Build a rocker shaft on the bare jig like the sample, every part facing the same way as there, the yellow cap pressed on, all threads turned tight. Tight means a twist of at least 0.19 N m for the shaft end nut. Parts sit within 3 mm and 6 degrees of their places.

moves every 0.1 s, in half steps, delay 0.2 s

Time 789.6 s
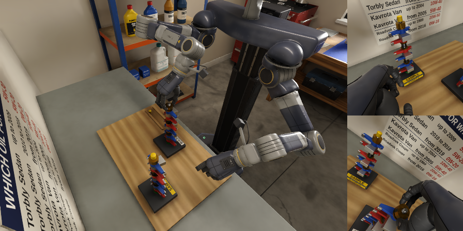C546 R497631389500600500417500445025t514526624i524566625m506566625r490544556l478542551e471582466 L533656337479588542589500545023t516480606i517427607m506456574r490459566l479461560e632647354

R499500502501476498500t500498500i500502500m500502500
R500500503501426498500t500498500i500503500m500503500e476526567
R499500504500402500500t500497500i500504500m500504500
R500500507498400499500t500496500i500504500m500504500r500499502l500499501e479544579
R502498504498402499500t501497500m500503500r500498506l501498505
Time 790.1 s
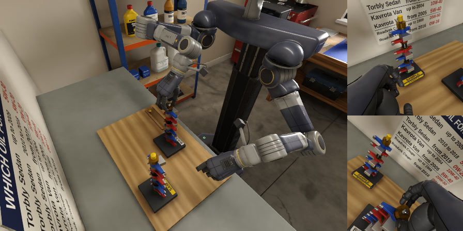C546 R497631389500600501438501421031t514523625i524569625m506569625r490544556l478542551e467587476 L533657337479588542589500545023t516480606i517427607m506456574r490459566l479461560e632647354

R502498501498406499500t501499500r500498504l500498504e491554536
R502500501498408499500i500501500r500497504l501498506
R502498501500406500500t501501500m501501500r500498504
R500498503500404500500l501500504
R500500503500398500500l500500502e507534443
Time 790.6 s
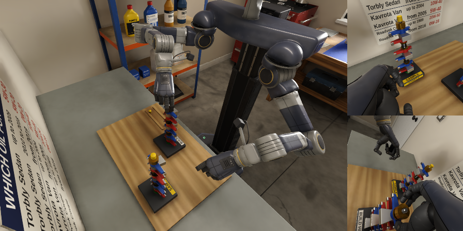C546 R497631389500600501514501401037t514520625i524572625m506572625r490541561l478540555e464598485 L533656337479588542589500545023t516480606i517427607m506456574r490459566l479461560e632647354

R500500503499392502500r500500502
R502500501497390500500e517490416
R503500502500392500500
R502496501500422500500r500501501
R502498501500466500500
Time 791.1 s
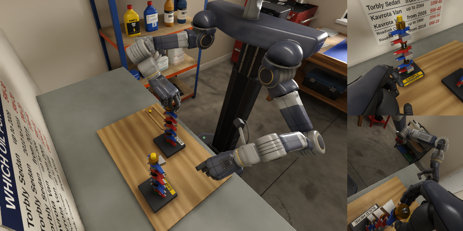C546 R497631389500600500590500456037t515521625i524573625m507573625r490539565l478539559e467605469 L533657337479588542589500545023t516480606i517427607m506456574r490459566l479461560e632647354

hold
hold
hold
hold
Rt500506500i500496501m500495500
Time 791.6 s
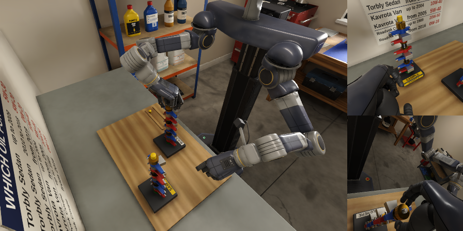C546 R497631389500600500599500490037t515521625i524573625m507573625r490540566l478539559e470603460 L533656337479588542589500545023t516480606i517427607m506456574r490459566l479461560e632647354

hold
Rt500506500i500495500m500495500
Rt500501500i500493500m500495500
Ri500493500m500495500
Rt500504499i499498499m500499499
